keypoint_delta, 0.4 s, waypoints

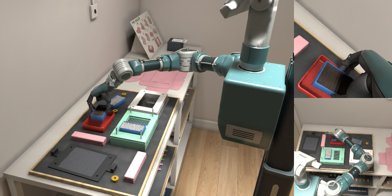R -198 653 1091, 0 100 -1, -98 0 21, 49, tips 15 15 124, 24 79 125, 7 79 125, -10 43 56, -22 42 51. Base. Camera 743, 1 48 88, 100 -2 0

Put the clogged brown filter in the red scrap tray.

R492508501485500502516500503t501513498i499494500m500494499r500500500l500500500 B500500500
